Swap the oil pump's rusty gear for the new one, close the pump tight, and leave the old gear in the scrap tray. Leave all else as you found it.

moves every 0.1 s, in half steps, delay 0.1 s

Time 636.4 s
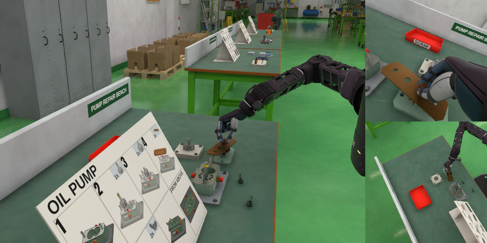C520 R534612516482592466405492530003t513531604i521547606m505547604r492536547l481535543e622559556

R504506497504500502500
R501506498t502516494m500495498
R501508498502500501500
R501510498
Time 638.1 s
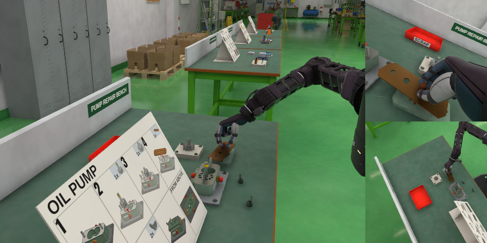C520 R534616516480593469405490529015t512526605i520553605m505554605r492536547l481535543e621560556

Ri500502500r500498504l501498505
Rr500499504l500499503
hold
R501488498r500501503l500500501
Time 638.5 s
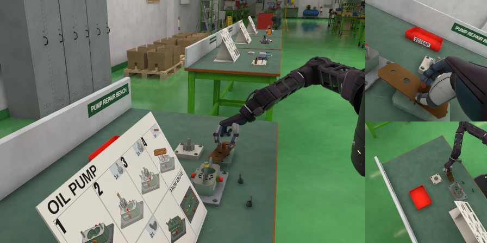C520 R534616516480593469405490529023t513521604i520557605m505557605r492534552l482533548e621560556

R501470498t500499500r500500502l501499502
R485460503505500498500i500501500
R459464512513500493500r500500501e458472493
R432472520520498488500t500501500e430460487
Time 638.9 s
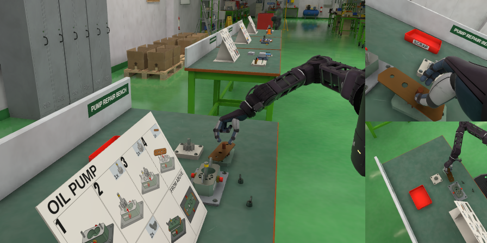C520 R533611517481593470405490529024t513520604i520557605m505557605r492533555l482533550e621559556

R412482527526498485500
R404488530527500483500
R405490528529500484500
R421490523526498487500
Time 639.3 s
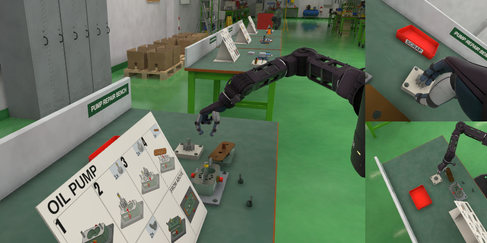C520 R516608523492599486404496527024t513521604i520558605m505557605r492534556l482533550e602551551

R446492516519500490500
R470496509512500495500
R489498503
hold
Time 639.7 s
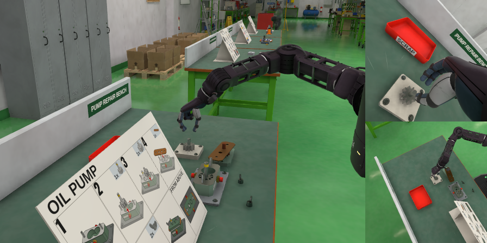C520 R503606528500600500403500526024t513521604i520558605m505557605r492534556l482533550e589548544

hold
hold
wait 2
R504500497
hold
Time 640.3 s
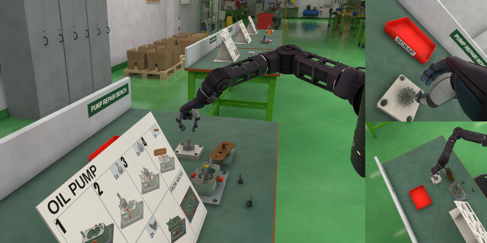C520 R503606528500600500403500526024t513521604i520558605m505557605r492534556l482533550e589548544

hold
hold
R500522500
R502546501e494512499
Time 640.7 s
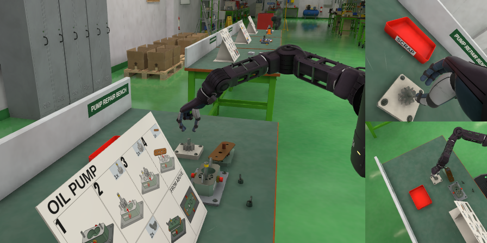C520 R503608528500600500403500526024t513521604i520558605m505557605r492534556l482533550e588549544

R502552501e494514499
R501544498e494518499
R502526496e496518500
R501508498500500500500
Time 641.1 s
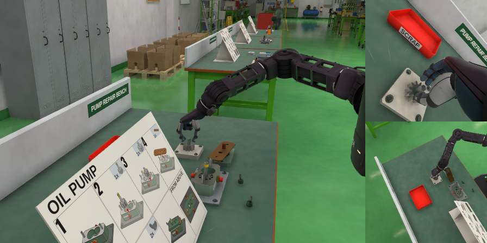C520 R503617528500600500403500526024t513521604i520558605m505557605r492534556l482533550e587551544

hold
hold
R504498497
Rt500505500i500494500m500496500
hold
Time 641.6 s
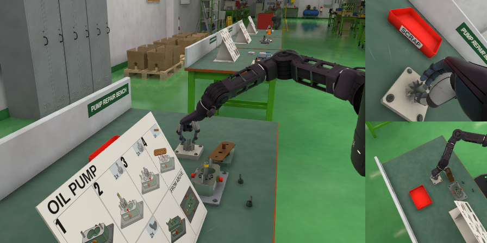C520 R504618528500600500403500526024t513521604i520558605m505557605r492534556l482533550e587552544

Rt500505500i500494500m500495500
Rt500504500i500494500m500495500
Rt500504500i500494500m500495500
Rt500504500i500494500m500495500
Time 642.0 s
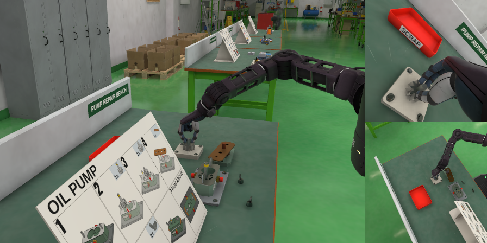C520 R504618529500600500403500526012t513527605i520551606m505552605r492534556l482533550e587552544

Rt500505500i500494500m500495500
Rt499500500i499498499m500495500
R502498496t500503499i499497499m500499500
Rt501508497i498496498m499498498r500500499l500500499
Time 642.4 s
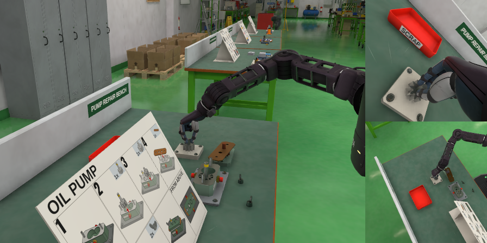C520 R503618528500600500403500526006t513528605i521546606m506547606r492534556l482533550e587552544

Rt502513496i499494498m499497497r500500497l500500498
Rt501510497i499495498l501500498
R501496498l501500498
R501486498i498495498r500500498l501500498
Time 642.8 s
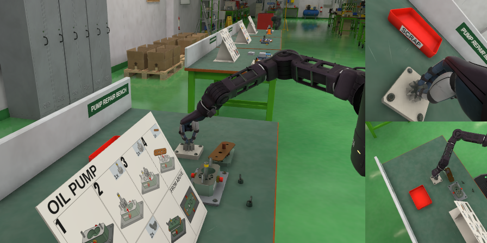C520 R504618528500600500403500526004t513530604i521546606m505547605r492534554l482533548e587552544

R501472498r500500498
R502460496r500500498l500500498
R502450492i499494498r500500498l500500498
R507444470t501510497m500495498r500500498
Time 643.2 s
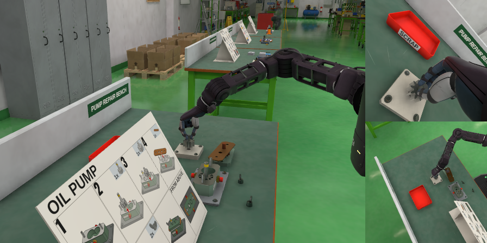C520 R504613528500600500403500526004t513530604i520546606m505547605r492534551l483533546e588550544

R514440444t501511496i499493497r500500498l500501498e501464494
R522454418r500500498e492464486
R526472402t501511496
R527482396i498494498m500494497r499501499l500501499
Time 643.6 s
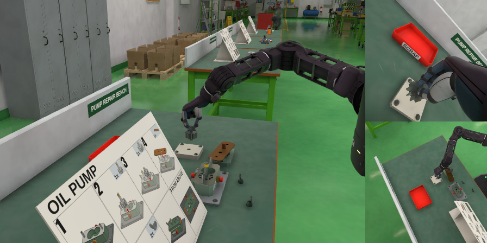C520 R506602518500600500403500526003t512531604i521545605m505547605r492533549l482533544e588544543

R527482396
R527484396
R527488396e460476460
R529492397r500501499l500501499e459476455
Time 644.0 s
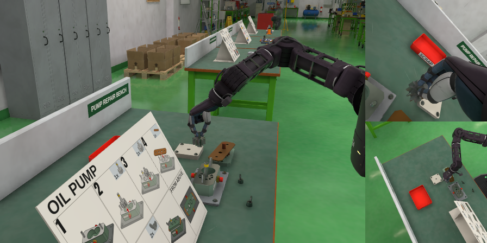C520 R512599496500600500403500526003t512531604i521545605m505547605r491534548l482534543e582540537

R527498401e456476447
R519524428e462484452
R511546458e472504469
R507550483e482520488
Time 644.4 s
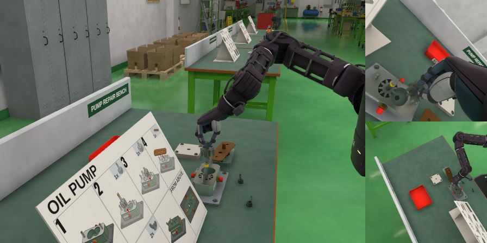C520 R517600477500600501403500526003t512531604i521545605m505547605r492535547l482535542e573535527

R503540495
R503522499
hold
hold
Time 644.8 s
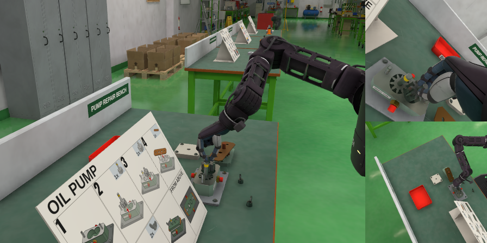C520 R517609475500600500403500526003t512531604i521545605m505547605r492535547l482535542e570539525

hold
R502498496502498505500
R504500497501496510500
R504502497501496507500
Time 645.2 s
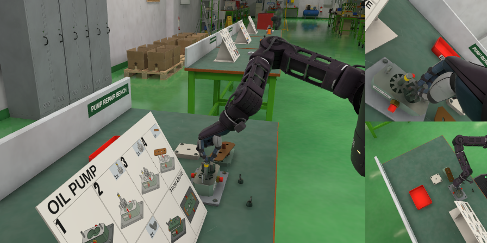C520 R517609475498600501403498525003t512531604i521545605m505547605r492535547l482535542e570540525

R504504497
R502508496
R502510496
R502514496
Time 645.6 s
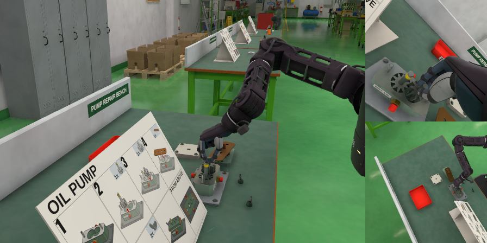C520 R518610475495600501403495524003t512531604i521545605m505547605r492535547l482535542e570541526

R501516498
R501516498
R502514496
R501508498
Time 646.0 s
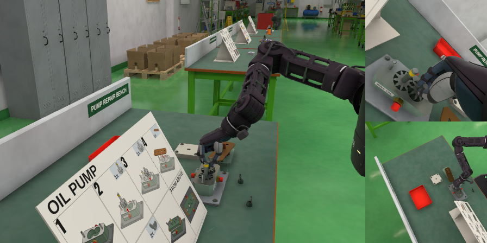C520 R518614475495600501403495524003t512531604i521545605m505547605r492535547l482535542e569544526

R501502498502500501500
hold
hold
Rt501506499i499497499m500497499
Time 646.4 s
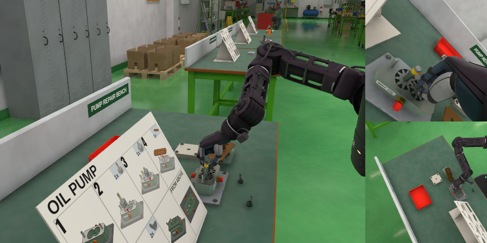C520 R517615475495600501403495524003t512531604i521545605m505547605r492535547l482535542e568545525

Rt500501500i500500501m500499500
Rt500498500i500502500m500502500
R501500498t500496500i500504500m500504500
Rt500491500i500510499m500509500r500500501l500499501
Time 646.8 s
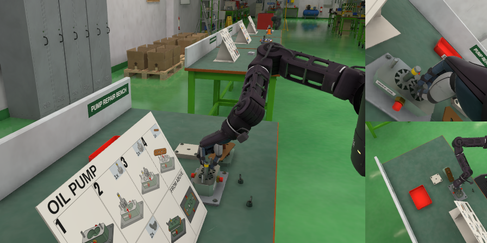C520 R517615475495600501403495524007t512528604i521547606m505550605r492535547l482535542e568545525

Ri500513499m500509500l500498504
Rt500496500i499508499m500505500r500499505l500499503
Ri499503500r500499504l501498503
Rl501499504
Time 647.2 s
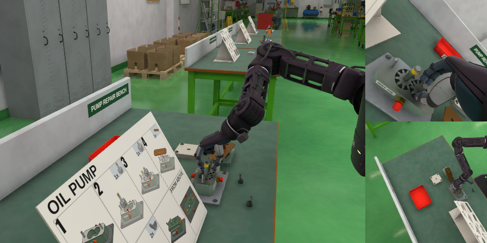C520 R517615475495600501403495524023t512522605i520558605m505557605r492534550l482534545e568545525

Ri500499500r500500502
R502488496i500499500
R502470496r500500502e508474502
R504458505500502500500l500500501e516466509
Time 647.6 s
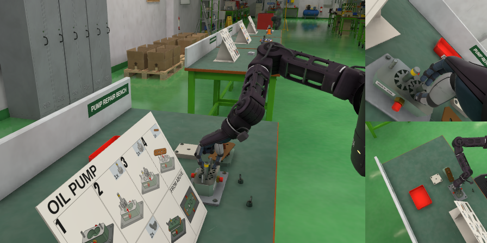C520 R518614475495600501403495524022t512522605i520557605m505557605r492534553l482533549e569544526

R510452519498504499500r500500502e526468519
R517462544498510499500e538478534
R526484569496516498500e550494550
R531500585496520498500e561506560
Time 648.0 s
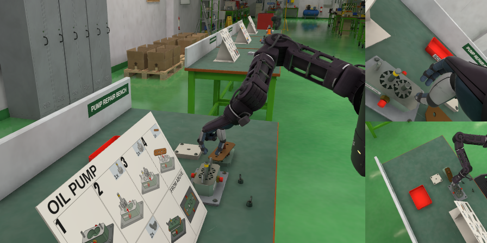C520 R521605484496600500405496531022t512522605i520557605m505557605r492534555l482533550e577538533

R535504592496522498500e566512559
R534504589496522498500e567514552
R531506585496520498500e569514549
R526504569496516498500e558514536
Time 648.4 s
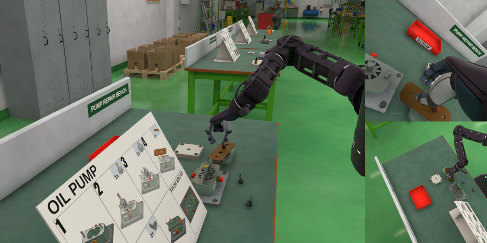C520 R527606501496600497410498544022t512522605i520557605m505557605r492534555l482533550e588540542

R519502549498512499500e545510527
R511500526
R504500509500502500500
hold
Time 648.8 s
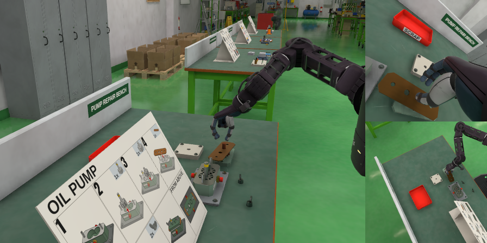C520 R531607511497600496413499550022t512522605i520557605m505557605r492534555l482533550e598542548

hold
Rt501499500i500502500m500499500
R501500498t500492501i499510502m500494497
Rt500481502i497521502m499484481
Rt500472500i494527499m500482468
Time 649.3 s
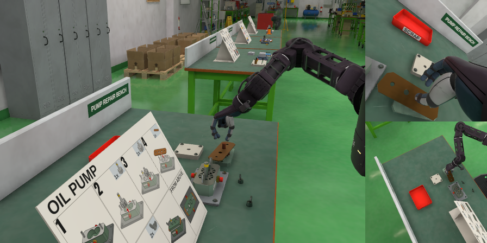C520 R531607511497600496413499550027t512519605i520562607m505553603r492534555l482533550e598542548

Rt500474497i494522496m501488465
Rm502495476
Rt500492498m500498490
Rm500499495
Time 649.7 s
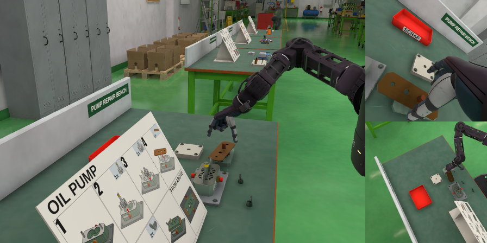C520 R531607511497600496413499550059t512491603i513587604m505537566r492534555l482533550e598543548

hold
hold
R502514496501496498500t500509500i499491499
R502528496501492498500t500512497i499488497
R501534498500490500500t500512494i499490495
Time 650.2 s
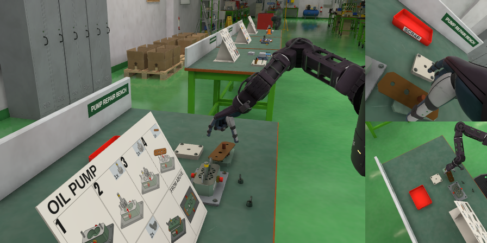C520 R531609511497600496412500548054t512494604i513583604m505536563r492534555l482533550e598544548

R504536497500490500500i500494494
R504538497t500504496i500498498
R501538498500496500500t500505499i500495499m500500499e496532503
R499530497500498500500t499501498i500500499m500501500e498530504
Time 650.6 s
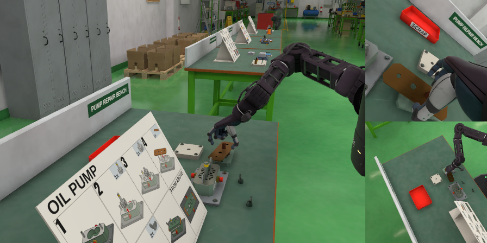C520 R531616511498600496410500544040t512503598i512575598m505536563r492534555l482533550e597547549

R501518498t500500498
R501508498
hold
Rm500499500r500500501
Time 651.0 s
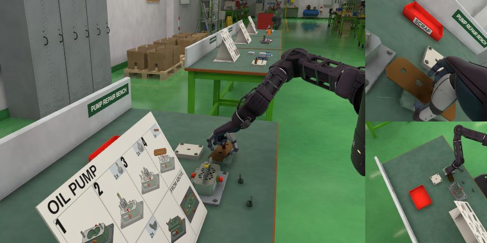C520 R531621511498600496410500543038t512505596i512574597m505537562r492534555l482533550e597552549

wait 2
R501502498
Rt500503497i500495494
Rt500505495
Ri500495496
Rt501504497i501495499
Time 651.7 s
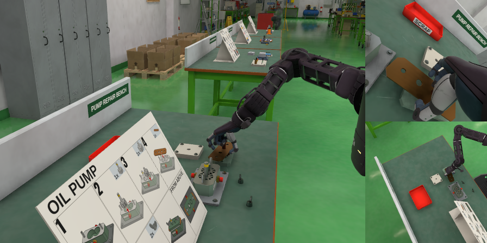C520 R531621511498600496410500543031t513509592i513569591m505536563r492534555l482533550e597552549

Rt501505499
Rt501505500i501495500
Ri500499500
Rt500505499i501495498m500500499r500500499
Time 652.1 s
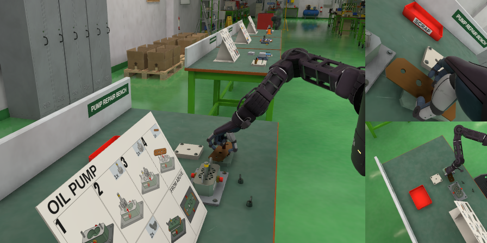C520 R531621511498600496410500543028t513511591i513567592m505536563r492534555l482533550e597552549

Rt500510498i501490497m500500497r500500498l500500498
R499504497t500513497i502486496l501500498
Rm500500497r500500498
R501502498m500500497r500500498l501501498
